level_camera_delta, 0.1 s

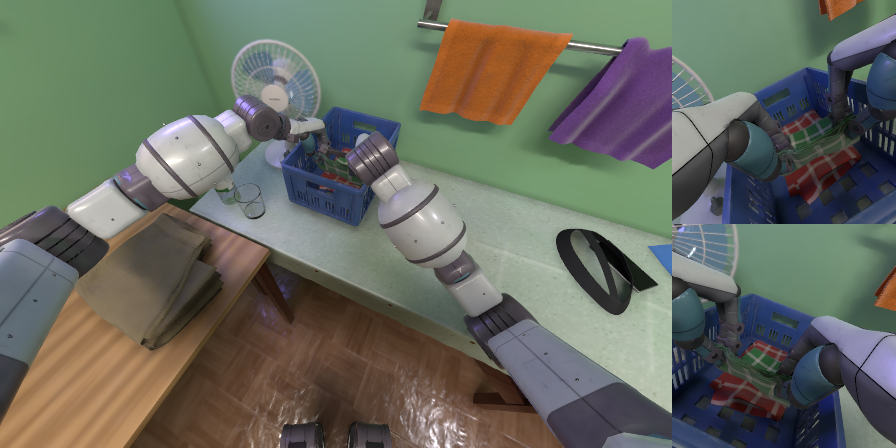R 57 495 564, -18 94 30, 38 -21 90, 0, tips 21 45 153, 29 65 155, 6 64 154. L -44 496 619, 28 96 5, -54 20 -82, 0, tips 23 -46 154, 32 -66 155, 6 -62 155. Base. Head 0 54. Camera 1381, 0 81 58, 100 0 0

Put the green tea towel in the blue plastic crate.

R499504499497501500500t505537483i500474487m501489494 L497503499498500500500t503462482i497525488m501513492 B500500500
